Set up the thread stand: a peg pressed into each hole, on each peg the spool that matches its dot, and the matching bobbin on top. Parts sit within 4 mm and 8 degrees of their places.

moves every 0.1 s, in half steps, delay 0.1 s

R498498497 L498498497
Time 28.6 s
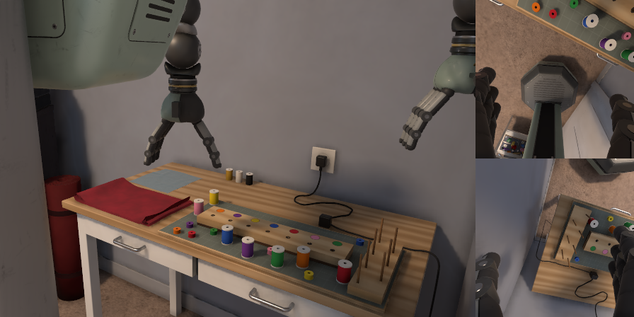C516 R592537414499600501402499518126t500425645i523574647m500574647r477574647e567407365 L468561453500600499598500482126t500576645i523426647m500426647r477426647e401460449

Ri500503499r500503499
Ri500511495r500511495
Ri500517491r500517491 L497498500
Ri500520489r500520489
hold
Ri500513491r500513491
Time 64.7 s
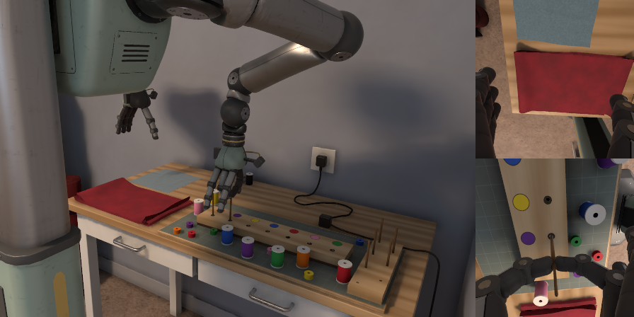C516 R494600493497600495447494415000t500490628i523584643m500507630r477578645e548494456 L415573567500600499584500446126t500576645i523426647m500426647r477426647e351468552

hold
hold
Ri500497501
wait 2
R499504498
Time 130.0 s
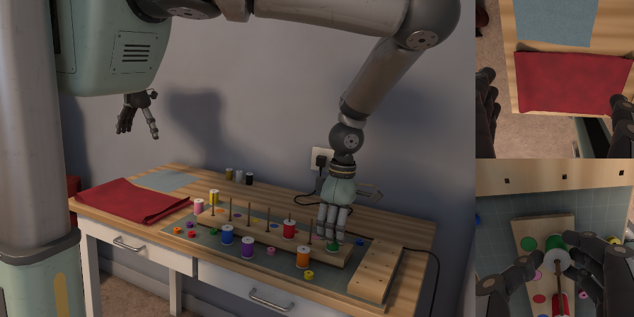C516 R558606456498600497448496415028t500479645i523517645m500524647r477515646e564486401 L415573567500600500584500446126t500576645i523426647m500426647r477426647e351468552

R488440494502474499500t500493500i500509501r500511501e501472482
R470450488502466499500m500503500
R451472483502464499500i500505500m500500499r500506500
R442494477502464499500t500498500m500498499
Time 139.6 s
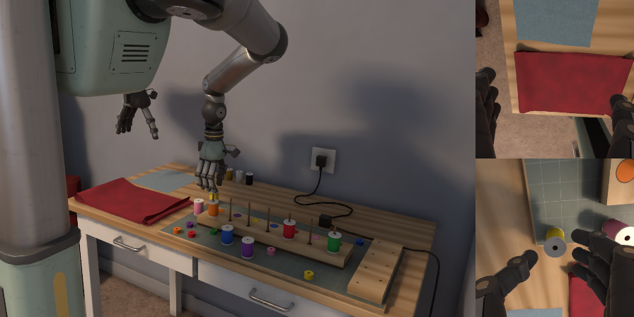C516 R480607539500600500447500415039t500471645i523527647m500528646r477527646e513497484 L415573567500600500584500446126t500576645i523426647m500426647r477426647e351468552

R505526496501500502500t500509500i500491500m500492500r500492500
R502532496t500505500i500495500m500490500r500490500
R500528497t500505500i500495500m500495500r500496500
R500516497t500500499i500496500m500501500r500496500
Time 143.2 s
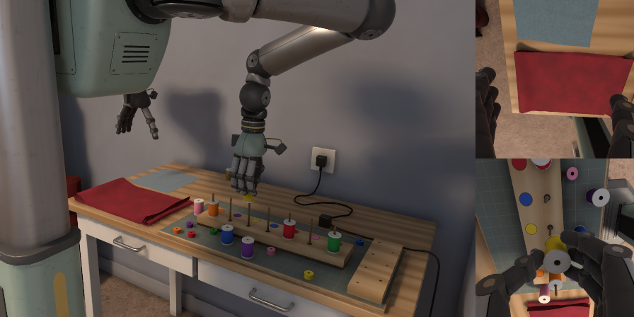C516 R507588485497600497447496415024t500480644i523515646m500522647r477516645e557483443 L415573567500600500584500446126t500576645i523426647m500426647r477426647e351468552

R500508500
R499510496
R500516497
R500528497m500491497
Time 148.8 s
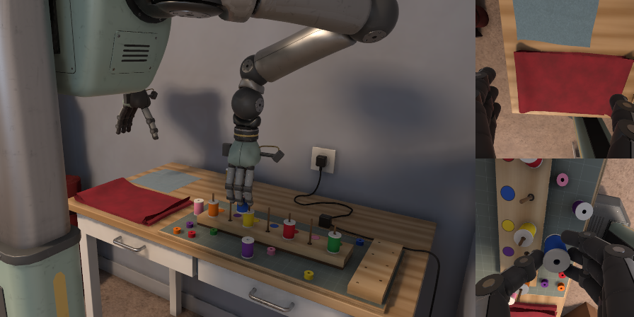C516 R505590475498600498465497406024t500480644i523516646m500522647r477517645e558484441 L415573567500600499584500446126t500576645i523426647m500426647r477426647e351468552

R563488496498528501500e518486448
R548496496498520501500
R525500496
R506500498499504498500
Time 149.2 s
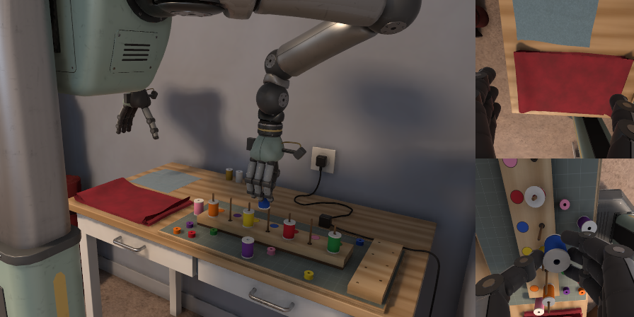C516 R517588474497600496448495415024t500480644i523516646m500522647r477517645e562480429 L415572567500600500584500446126t500576645i523426647m500426647r477426647e351468553

hold
hold
hold
hold
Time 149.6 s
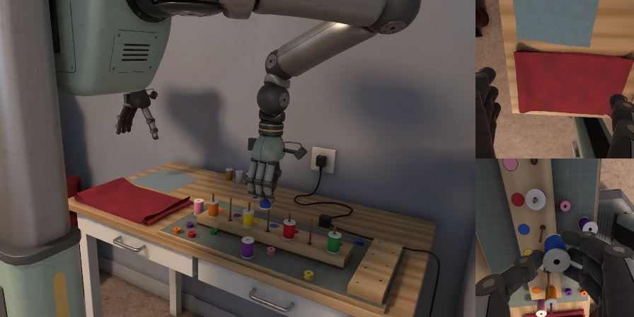C516 R517588474498600496447495415024t500480644i523516646m500522647r477517645e562480429 L415573568500600499584500446126t500576645i523426647m500426647r477426647e351468553

R507500509
R514500522
R513502520
R508502514
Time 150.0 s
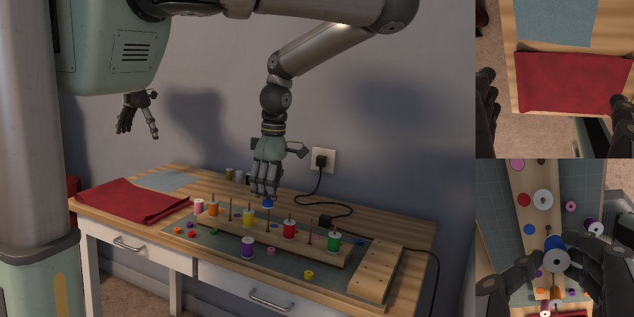C516 R519588477498600496447495415024t500480644i523516646m500522647r477517645e562480430 L415572567500600500584500446126t500576645i523426647m500426647r477426647e351468552

R502504506
R500506500
R499510498
R499516498
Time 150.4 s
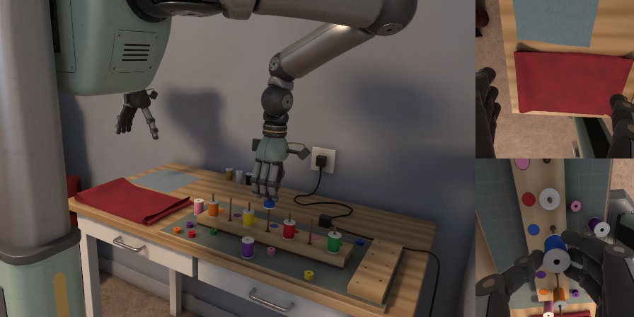C516 R520590479498600496447495415024t500480644i523516646m500522647r477517645e561481431 L415573567500600500584500446126t500576645i523426647m500426647r477426647e351468553

R499528498
R500542497
R500550497501500502500
R499552498
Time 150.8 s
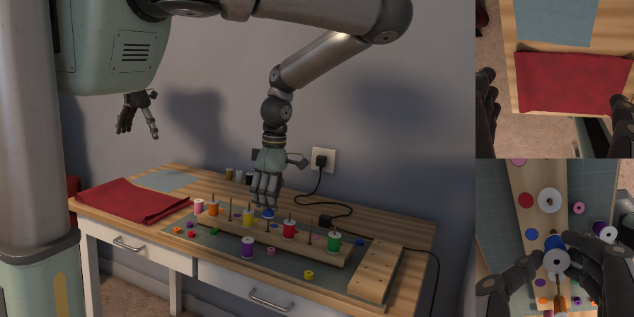C516 R520597479497600496447495415024t500480644i523516646m500522647r477517645e561485432 L415573567500600499584500446126t500576645i523426647m500426647r477426647e351468552

R499544498
R499530498
R500514497
hold
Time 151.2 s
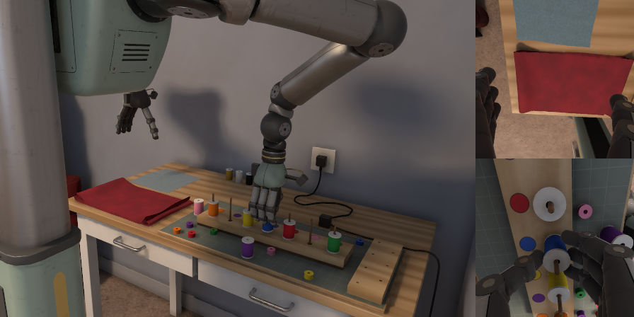C516 R520606479497600496447495415024t500480644i523516646m500522647r477517645e559491434 L415573567500600500584500446126t500576645i523426647m500426647r477426647e351468553

hold
R499498498
hold
Rm500491497r500499500
hold
R498498501
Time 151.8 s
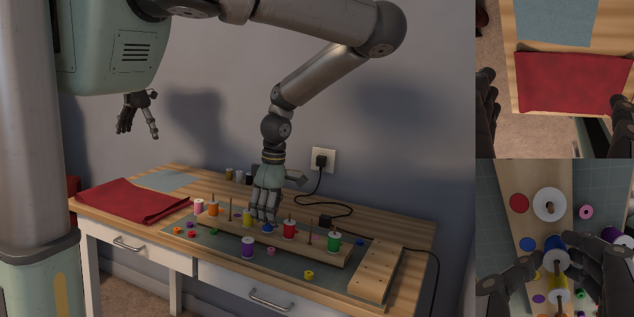C516 R520606479497600496447495415024t500480644i523516646m500522647r477516645e559491434 L415573567500600499584500446126t500576645i523426647m500426647r477426647e351468552

hold
hold
hold
R499502498t500502500m500496499
Rt500499500m500499500e497498510
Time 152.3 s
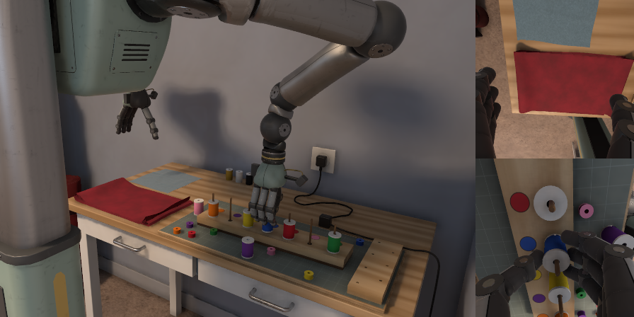C516 R520606479497600496447495415024t500479644i523516646m500521647r477516645e559491434 L415573567500600499584500446126t500576645i523426647m500426647r477426647e351468553

Ri500501500m500501500r500501500
hold
R500484497t500499500i500502500m500501500r500502500
R500466497t500499500i500502500m500501500r500502500
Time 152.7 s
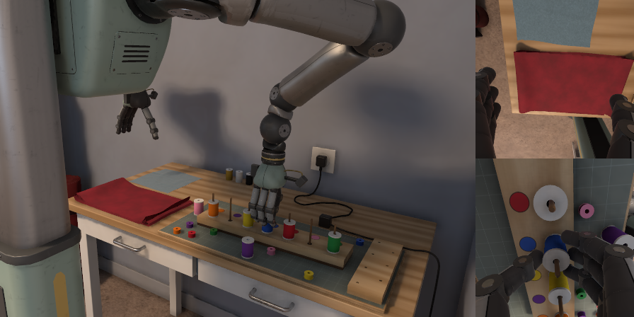C516 R520607479497600496447495415027t500478644i523516646m500523647r477516645e559490435 L415573567500600499584500446126t500576645i523426647m500426647r477426647e351468552

R498446494t500495500i500506500m500505500r500506500
R493434488502500499500t500493500i500509501m500506500r500509501
R477440467503500498500i500509501m500504499r500509501
R462460446
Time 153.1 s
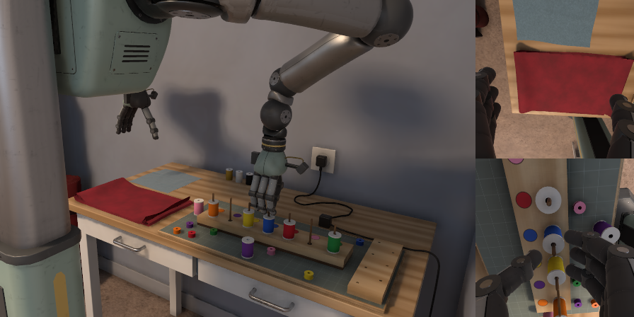C516 R519596478497600497447496415034t500475644i523521646m500526647r477521646e561485431 L415573567500600499584500446126t500576645i523426647m500426647r477426647e351468552

R454494435502500499500e505502483
R453524433502500499500
R461550444502500499500i500501500r500501500
R472564461502500499500
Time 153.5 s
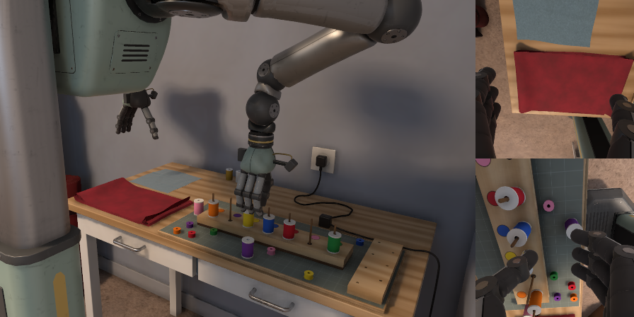C516 R510594465499600499447498415039t500471644i523527646m500528646r477527646e562485427 L415572567500600500584500446126t500576645i523426647m500426647r477426647e351468552

R484556480
R494538492503500500500
R500518497
hold
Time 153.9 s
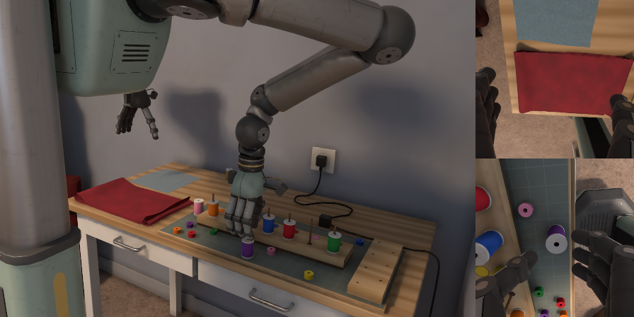C516 R506606460500600500447500415039t500471644i523527647m500528646r477527646e561494427 L415573568500600499584500446126t500576645i523426647m500426647r477426647e351468553

hold
hold
R499514498t500503500i500497500m500497500r500497500
R500530497t500506500i500493500m500494500r500494500
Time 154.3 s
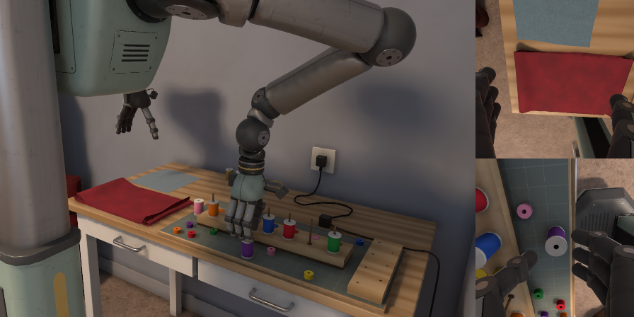C516 R506606460500600500447500415039t500471644i523527647m500528646r477527646e561494426 L415573567500600500584500446126t500576645i523426647m500426647r477426647e351468552

R501534494499500498500t500509500i500490500m500491500r500490500
R500530497t500501500i500499500m500500501r500500501e493514513
R499518498t500504500i500498500m500498500r500498500
Rt500499500i500498500m500498500r500499500
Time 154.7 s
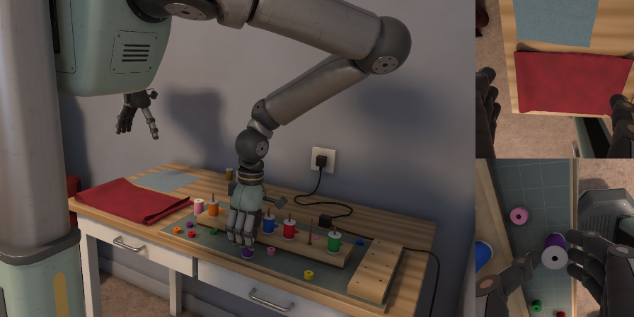C516 R507613459500600500447500415028t500477645i523520647m500522646r477521647e559498427 L415572567500600500584500446126t500576645i523426647m500426647r477426647e351468552

Ri500495500m500495500r500494500
Rm500495500r500495500
Ri500500499m500499500r500500499
Rt500504499i500500499r500500499
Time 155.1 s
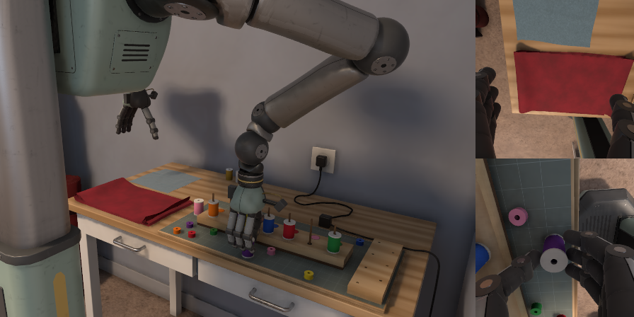C516 R506614460500600500447500415027t500476645i523518647m500520647r477518647e559498428 L415573567500600500584500446126t500576645i523426647m500426647r477426647e351468553

R499492498t500508498i500499499m500499499r500499499
R499480498i500498500m500497499
R498460501
R497440505i500498500m500494498r500498500
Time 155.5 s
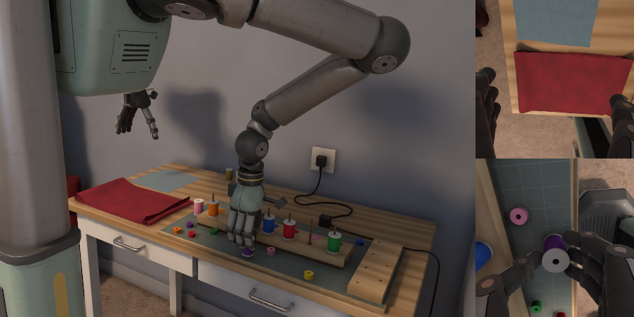C516 R506612460500600500447500415025t500479644i523517646m500522647r477517646e560497427 L415573567500600499584500446126t500576645i523426647m500426647r477426647e351468553

R489422521498498501500i500498500m500493498
R481416540
R470428562496500501500m500493498r500499500e482458578
R462446578e468464596
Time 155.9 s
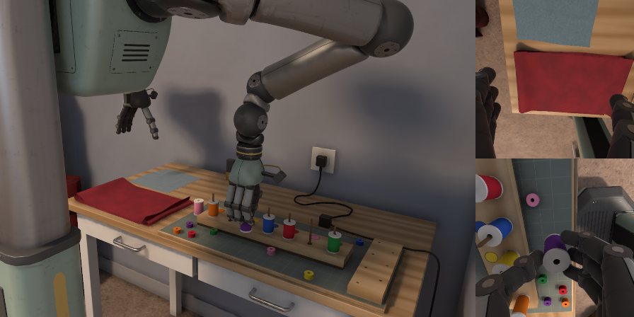C516 R504596465499600500448499415025t500479644i523515646m500522647r477516646e560489431 L415572567500600500584500446126t500576645i523426647m500426647r477426647e351468552

R458466589497500500500t500505499i500499500
R457482587496500501500r500499500
R465492568
R478498543
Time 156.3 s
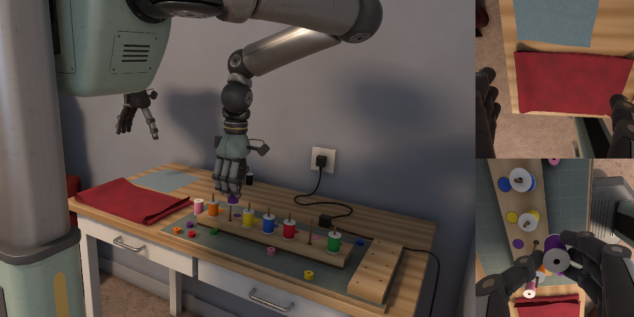C516 R495588484498600496447496415024t500480644i523514646m500522647r477515646e552484452 L415573568500600499584500446126t500576645i523426647m500426647r477426647e351468552

R489500519m500492498
hold
hold
hold
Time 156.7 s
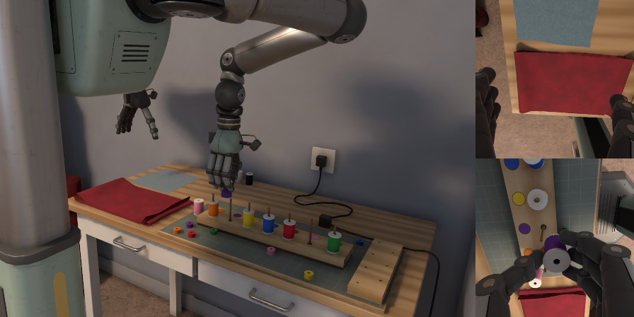C516 R492588490498600496448496415024t500480644i523514646m500522647r477515646e549485457 L415573567500600499584500446126t500576645i523426647m500426647r477426647e351468552

hold
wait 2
R502500496
hold
hold
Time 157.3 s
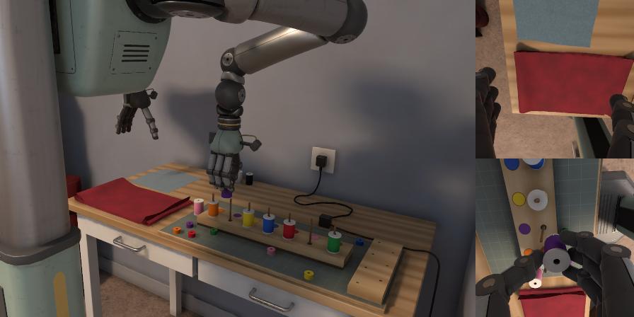C516 R492588490498600496448496415024t500480644i523514646m500522647r477515646e549485457 L415573568500600499584500446126t500576645i523426647m500426647r477426647e351468552

hold
R507498509
R513500520
R512502519
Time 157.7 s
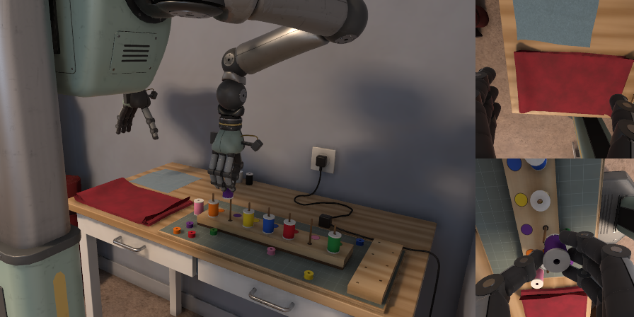C516 R493588491498600496447496415024t500480644i523514646m500522647r477515646e549485457 L415573567500600499584500446126t500576645i523426647m500426647r477426647e351468552

R508504514
R504506505
R500506500
R500510497
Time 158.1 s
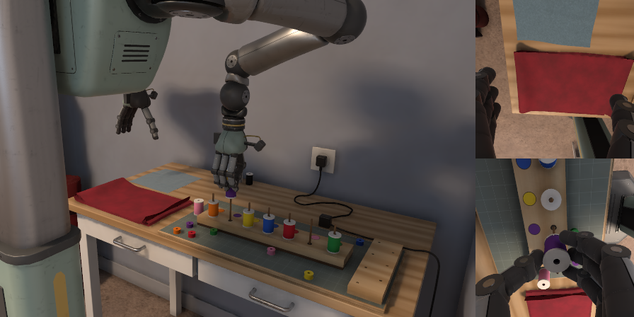C516 R495590494498600496448496415024t500480644i523514646m500522647r477515646e549485457 L415573568500600499584500446126t500576645i523426647m500426647r477426647e351468552

R500516497
R500530497
R500542497
R499548498
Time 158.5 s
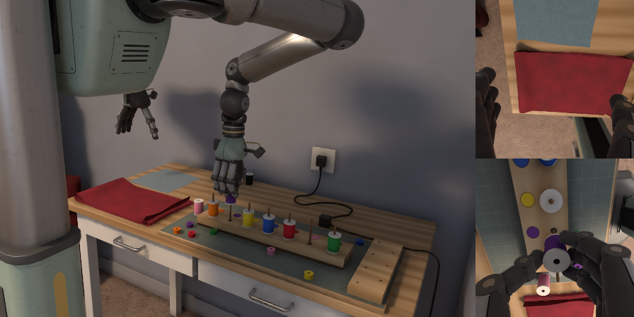C516 R495595494498600496448496415024t500480644i523514646m500522647r477515646e548488458 L415573567500600499584500446126t500576645i523426647m500426647r477426647e351468552

R500552497
R500542497
R500530497e494516502
R499516498e497506502
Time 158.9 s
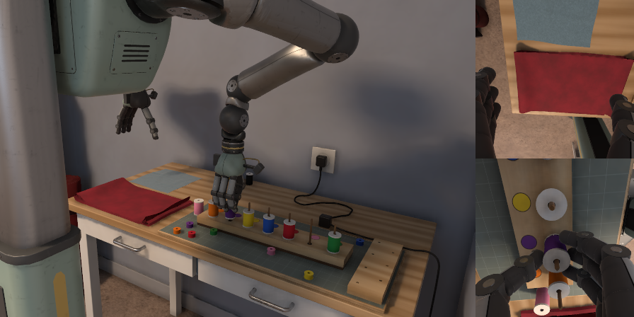C516 R495605494498600496447496415024t500480644i523514646m500522647r477515646e546495458 L415573568500600499584500446126t500576645i523426647m500426647r477426647e351468552

Re498502501
hold
R500498497
Rt500503499m500493498
R500500497t500501500m500498500
